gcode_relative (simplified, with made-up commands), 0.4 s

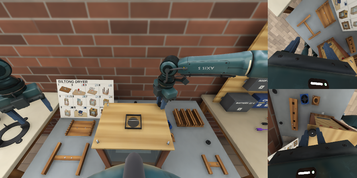R 465 -131 319, 0 0 -100, -93 -36 0, 26. L 375 390 361, 0 0 -100, 64 -76 0, 82. Base. Head 0 40. Camera 114 0 712, 77 0 -64, 0 -100 0

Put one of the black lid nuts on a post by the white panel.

T1 G91 G1 X0.2 Y-0.1 Z1.3 A0.0 B0.0 C0.0 S39.9
